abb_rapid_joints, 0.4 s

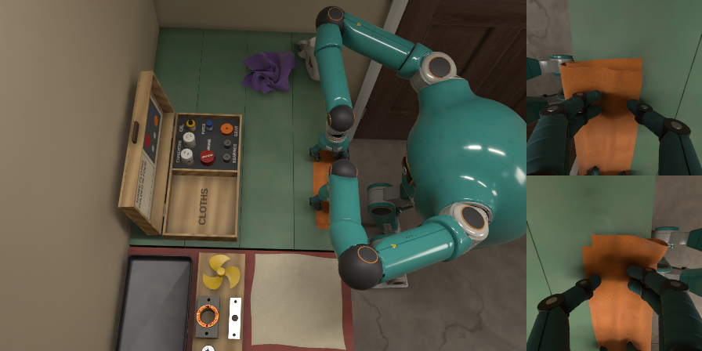R joints 122 58 -83 130 94 -81 -80, 371 -74 779, 0 0 -100, -100 0 0, 36, tips 0 -27 145, 12 26 146, -12 27 146. L joints 138 60 -103 131 -82 67 95, 375 90 778, 0 0 -100, 100 -1 0, 36, tips 0 27 145, 12 -26 146, -12 -26 146. Torso joints 311. Base. Camera 614 646 2126, -3 -44 -90, -100 -2 4
T_ROB_R: MoveAbsJ [122.0,57.5,-82.5,130.5,93.6,-81.3,-80.4], vmax, fine, tool0;
T_ROB_R: g_MoveTo 36.3;
T_ROB_R: Set_thumb [0.0,-27.0,145.1];
T_ROB_R: Set_index [11.5,26.0,146.4];
T_ROB_R: Set_middle [-11.5,26.7,146.3];
T_ROB_L: MoveAbsJ [138.5,60.0,-102.5,131.4,-82.0,66.6,95.5], vmax, fine, tool0;
T_ROB_L: g_MoveTo 35.6;
T_ROB_L: Set_thumb [0.0,26.6,145.1];
T_ROB_L: Set_index [11.5,-26.2,146.5];
T_ROB_L: Set_middle [-11.5,-26.0,146.3];
Set_torso [310.7];
Set_base [0.0,0.0,0.0];

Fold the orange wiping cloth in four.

T_ROB_R: MoveAbsJ [122.0,57.0,-82.3,133.7,93.3,-81.2,-76.7], vmax, fine, tool0;
T_ROB_R: g_MoveTo 37.9;
T_ROB_R: Set_thumb [0.0,-27.3,145.1];
T_ROB_R: Set_index [11.5,28.0,147.4];
T_ROB_R: Set_middle [-11.5,27.8,147.2];
T_ROB_L: MoveAbsJ [138.6,59.8,-102.2,134.5,-82.8,66.4,99.0], vmax, fine, tool0;
T_ROB_L: g_MoveTo 36.3;
T_ROB_L: Set_thumb [0.0,26.2,144.8];
T_ROB_L: Set_index [11.5,-27.5,146.7];
T_ROB_L: Set_middle [-11.5,-26.0,146.5];
